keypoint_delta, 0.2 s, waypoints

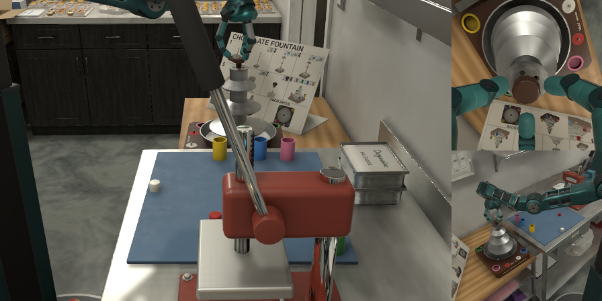R 37 360 1405, 0 100 0, -57 0 82, 42, tips 0 -29 153, 25 14 152, -25 15 152. Base. Camera 1458, 0 43 90, 100 0 0

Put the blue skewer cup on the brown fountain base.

R501493499503500496498500503t500498500i502501500m498501500 B500500500
